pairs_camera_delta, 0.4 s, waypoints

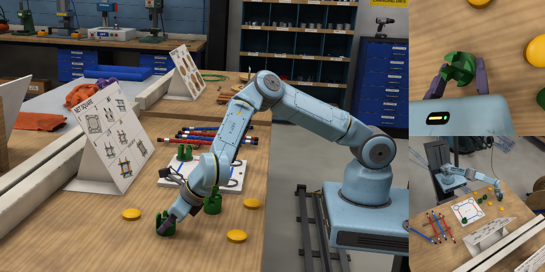R -92 219 1214, -60 70 38, 25 -30 92, 51. Camera 616, 4 -95 -31

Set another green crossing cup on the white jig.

position x=+1 y=-41 z=+29 rotation rx=+0.0 ry=-3.1 rz=-0.8 grip=-9
